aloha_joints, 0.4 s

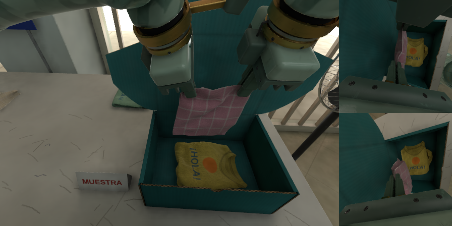R joints 145 38 -98 118 -107 101 136, 485 -125 257, 37 4 -93, -93 -1 -37, 3. L joints 126 21 -79 110 123 -98 29, 480 -22 254, 35 -32 -88, -93 0 -37, 3. Torso joints 188. Base. Head 3 42. Camera 220 4 426, 74 4 -67, 5 -100 0
[2.207, 0.368, -1.375, 1.925, 2.151, -1.713, 0.509, 0.03, 2.535, 0.660, -1.705, 2.054, -1.869, 1.770, 2.378, 0.03, 0.188, 0.000, 0.000, 0.000, 0.052, 0.734]

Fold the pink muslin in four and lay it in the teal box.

[2.145, 0.375, -1.426, 2.012, 1.932, -1.682, 0.553, 0.00, 2.459, 0.701, -1.731, 2.168, -2.034, 1.650, 2.524, 0.00, 0.188, 0.000, 0.000, 0.000, 0.052, 0.733]
